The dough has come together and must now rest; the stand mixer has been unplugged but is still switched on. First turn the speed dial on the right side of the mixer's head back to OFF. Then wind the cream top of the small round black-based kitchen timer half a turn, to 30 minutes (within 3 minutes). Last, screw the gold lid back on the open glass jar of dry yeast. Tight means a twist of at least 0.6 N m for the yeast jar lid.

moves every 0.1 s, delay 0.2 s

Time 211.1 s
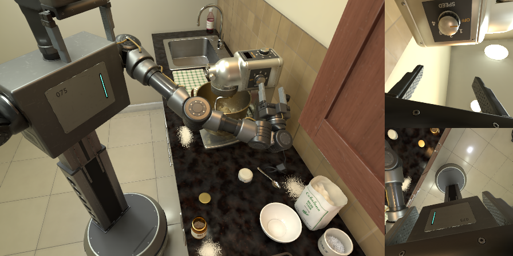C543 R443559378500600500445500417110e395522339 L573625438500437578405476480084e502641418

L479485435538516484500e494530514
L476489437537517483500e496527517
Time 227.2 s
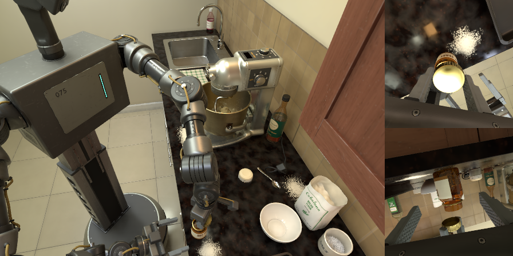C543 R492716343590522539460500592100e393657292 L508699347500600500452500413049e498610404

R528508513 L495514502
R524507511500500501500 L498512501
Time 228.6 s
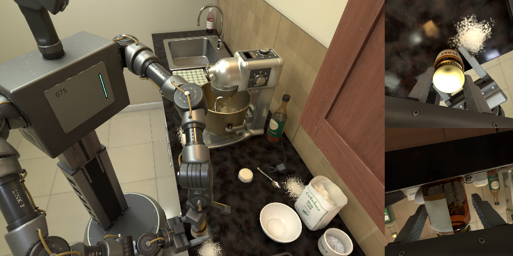C543 R509720351589523539460500592073e406662303 L505709349500600500452500413049e498617405

hold
hold
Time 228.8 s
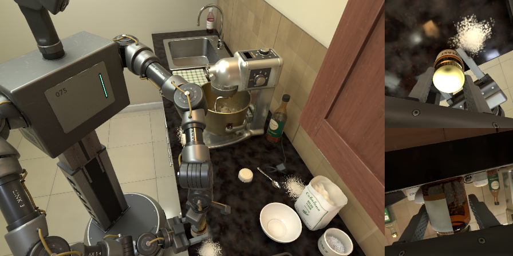C543 R509720351589523539460500592059e406662303 L505709349500600500452500413049e498617405

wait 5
R500501501
hold
hold
L500502500500507500500
L500503500500520500500
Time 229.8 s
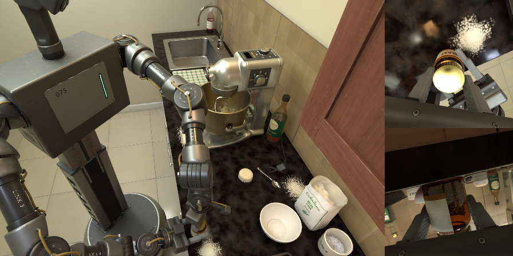C543 R509720351589522539460500592059e406662303 L505709349500600500451500413049e498617405

L500504500500536500500
L500505500500548500500
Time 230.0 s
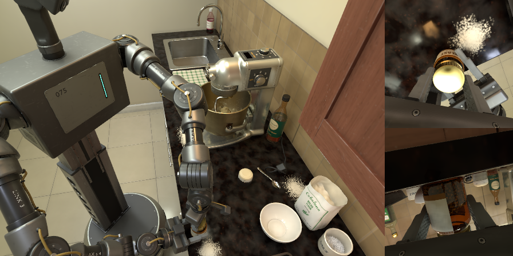C543 R509720351589522539460500592059e406662303 L505709349500600500439500421049e497616405

L500505500500556500500
L500504500500559500500
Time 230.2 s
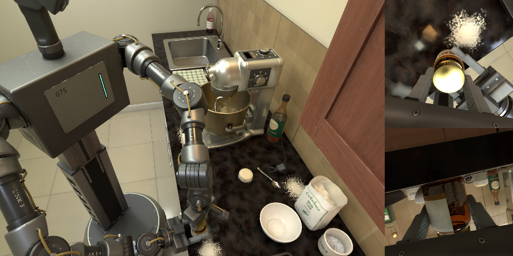C543 R509720351589522539460500592059e406662303 L505709349500600500417500444049e497615404

L500504500500559500500
L500505500500558500500
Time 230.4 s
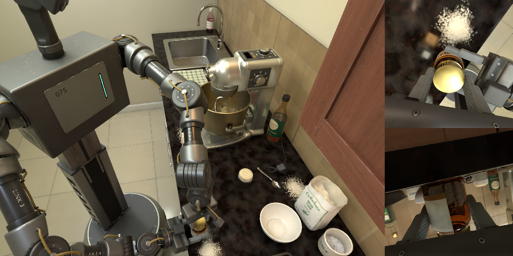C543 R509720351589523539460500592059e406662303 L505709349500600500405500469049e497613404

L500505500500558500500
L500505500500558500500
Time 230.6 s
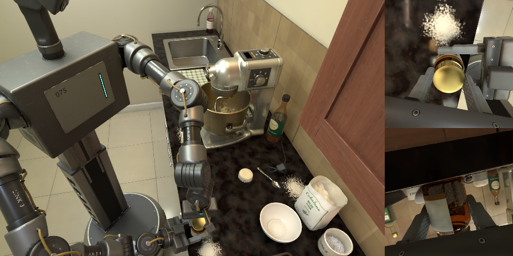C543 R509720351589523539460500592059e406662303 L505709349500600500401500515049e497611403

L500505500500559500500
L501505500500559501500
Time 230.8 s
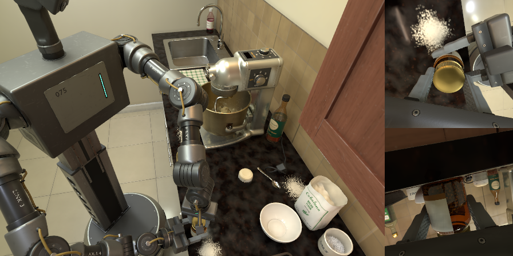C543 R509720351589522539460500592059e406662303 L505709349500600500413500550049e496608403

L501504500500559501500
L500505500500559500500
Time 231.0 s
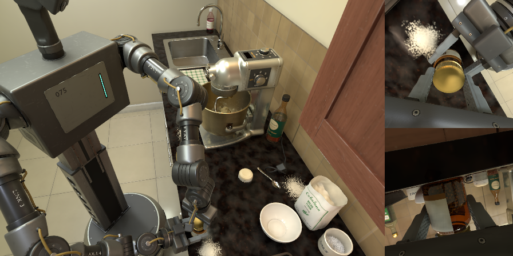C543 R509720351589523539461500592059e406662303 L505709349500600500438500578049e495606402

L500505500500559500500
L500505500500558500500
